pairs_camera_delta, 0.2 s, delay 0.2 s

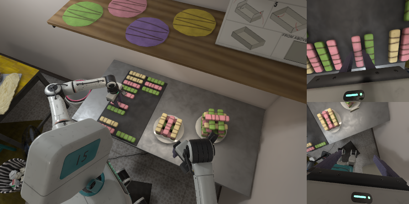R 132 260 727, 3 50 86, 60 68 -42, 128. L -241 10 1324, 3 51 86, -41 79 -45, 36. Base. Camera 1175, -3 -50 -86

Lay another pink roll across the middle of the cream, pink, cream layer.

R: position x=+0 y=+0 z=+0 | L: position x=+1 y=+6 z=+9 rotation rx=+0.3 ry=+0.2 rz=-0.1 grip=-5 | base forward=+0 left=+0 turn_left=+0.0
